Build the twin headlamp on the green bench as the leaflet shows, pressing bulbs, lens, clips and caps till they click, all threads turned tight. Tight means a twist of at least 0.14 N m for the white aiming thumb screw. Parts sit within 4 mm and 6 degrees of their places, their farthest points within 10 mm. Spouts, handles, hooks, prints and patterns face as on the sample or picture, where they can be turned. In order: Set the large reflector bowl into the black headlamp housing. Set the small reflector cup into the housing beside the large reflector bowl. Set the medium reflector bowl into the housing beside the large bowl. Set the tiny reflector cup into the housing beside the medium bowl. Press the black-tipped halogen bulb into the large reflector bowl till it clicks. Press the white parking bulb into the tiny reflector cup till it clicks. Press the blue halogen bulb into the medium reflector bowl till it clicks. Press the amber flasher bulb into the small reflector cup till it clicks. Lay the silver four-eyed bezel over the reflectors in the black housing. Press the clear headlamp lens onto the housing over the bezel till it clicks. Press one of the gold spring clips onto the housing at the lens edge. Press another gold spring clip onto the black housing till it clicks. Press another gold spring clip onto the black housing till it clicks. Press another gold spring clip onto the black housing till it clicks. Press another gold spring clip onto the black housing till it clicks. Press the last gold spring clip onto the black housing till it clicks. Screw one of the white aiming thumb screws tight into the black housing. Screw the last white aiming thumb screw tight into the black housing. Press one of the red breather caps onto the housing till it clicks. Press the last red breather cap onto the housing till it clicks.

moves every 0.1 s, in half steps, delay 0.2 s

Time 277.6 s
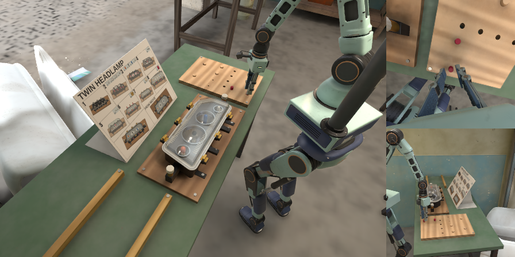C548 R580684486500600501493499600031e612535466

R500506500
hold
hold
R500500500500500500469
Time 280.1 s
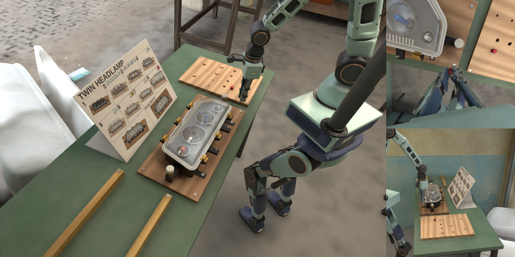C548 R561664445500600502495498600014e617526442

R454490398
R454496400
R457512409
R464524425
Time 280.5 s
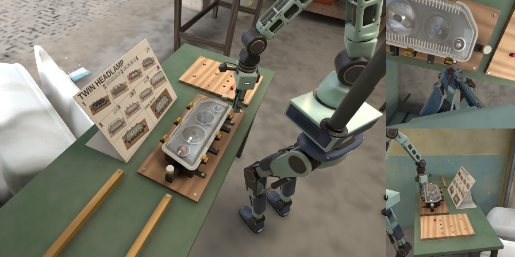C548 R552662423500600501496499600014e610528436

R479530454497502501500
R490528481
R497516497
R500506500
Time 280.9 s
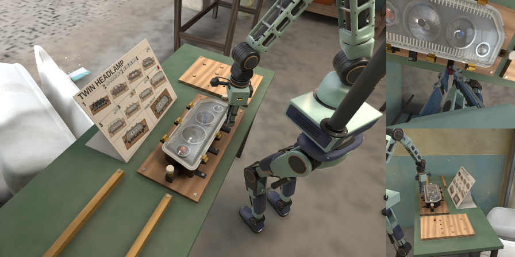C548 R546668412500600500496500600014e602533432

hold
hold
hold
R502504501502498501500
R502510501
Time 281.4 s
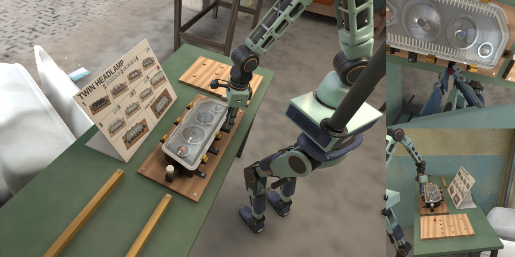C548 R546668412500600500496500600014e601533432

R502512501501500503500
R500512500
R500512500500500500500
R500516500
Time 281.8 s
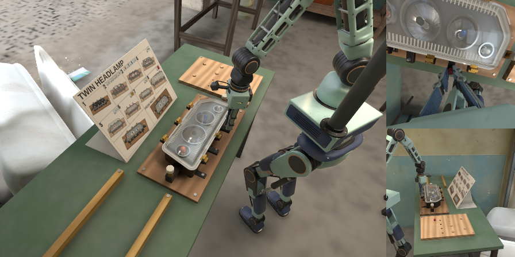C548 R546670412498600501496499600014e600533432

R500516500
R500516500
R500520500
R500526500
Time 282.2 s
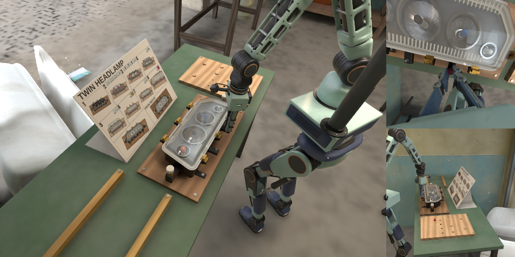C548 R546672412499600501496499600014e598534432

R500526500
hold
hold
R500514500
R500504500
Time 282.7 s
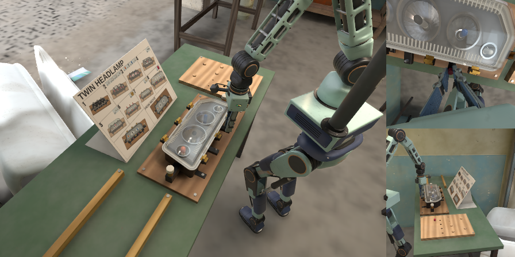C548 R546673412499600501496499600014e598535431

R500500500
R500498500500500500510
hold
hold
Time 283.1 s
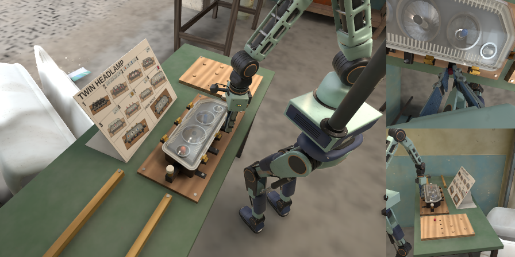C548 R546673412499600501496499600016e599535432

hold
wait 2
R502476501
R502452507
R506442530
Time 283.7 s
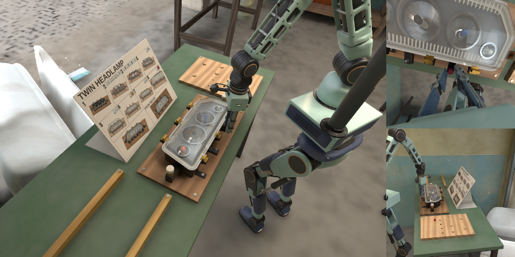C548 R546671412499600501496499600024e600533432

R510448555
R515462580
R518476596500500500507
R518488607
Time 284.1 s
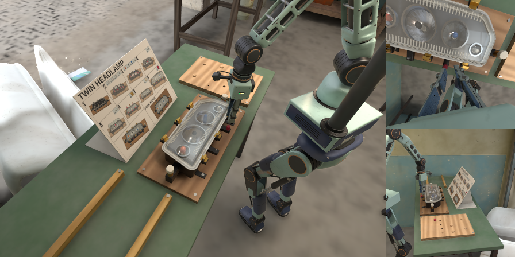C548 R548660423499600501496499600024e611528436

R517496609
R520504608
R519508605
R518514607
